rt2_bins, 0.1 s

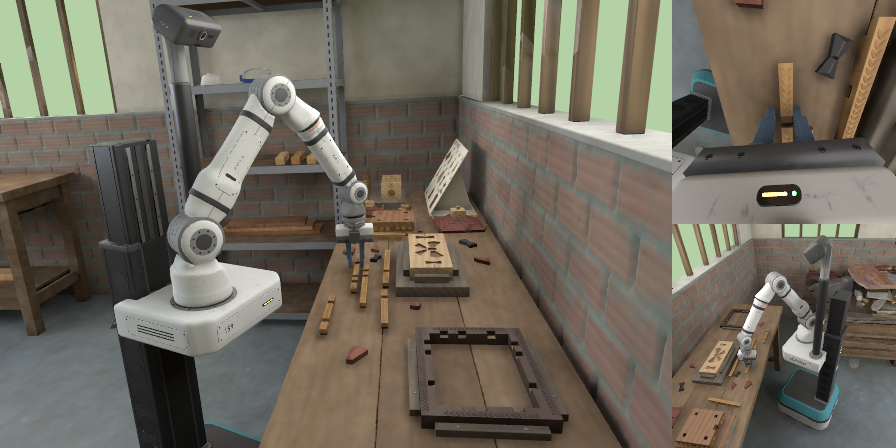R 279 422 18, 0 0 -100, 89 45 0, 25. Base. Camera 934 -837 554, -48 83 -28, 88 48 -5

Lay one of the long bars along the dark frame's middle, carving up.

0 129 124 128 128 128 129 198 128 128 128
